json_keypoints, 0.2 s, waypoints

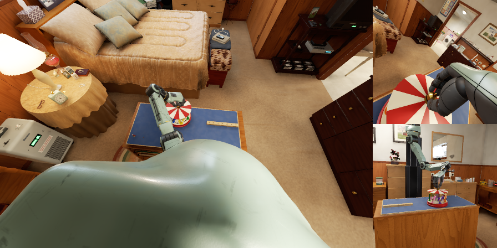R 599 295 955, 8 -9 -99, 63 -77 12, 18, tips 19 34 148, 31 70 150, 8 71 149, -13 52 68. Base. Head 21 62. Camera 67 23 1726, 45 17 -88, 37 -93 0
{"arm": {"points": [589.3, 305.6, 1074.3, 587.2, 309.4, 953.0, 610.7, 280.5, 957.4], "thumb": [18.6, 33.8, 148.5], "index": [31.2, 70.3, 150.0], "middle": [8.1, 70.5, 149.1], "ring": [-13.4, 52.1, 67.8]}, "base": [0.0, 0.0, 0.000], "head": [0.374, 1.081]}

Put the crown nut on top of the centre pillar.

{"arm": {"points": [593.1, 308.5, 1073.5, 594.4, 304.7, 953.1, 603.5, 284.3, 955.9], "thumb": [21.9, 48.7, 145.2], "index": [29.0, 63.8, 146.9], "middle": [7.4, 63.0, 145.6]}, "base": [0.2, 0.0, 0.000], "head": [0.372, 1.081]}
